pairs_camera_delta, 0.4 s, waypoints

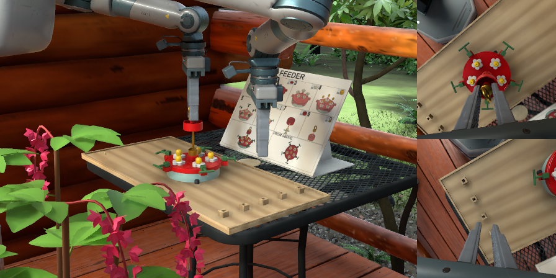R 130 26 1442, 0 96 27, -3 -27 96, 22. L -43 -67 1644, 0 96 27, -15 -26 95, 23. Camera 1292, 0 -96 -27

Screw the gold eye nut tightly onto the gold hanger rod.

R: position x=+0 y=+0 z=+0 | L: position x=+1 y=+0 z=+1 rotation rx=+0.0 ry=-10.4 rz=-2.6 grip=+18
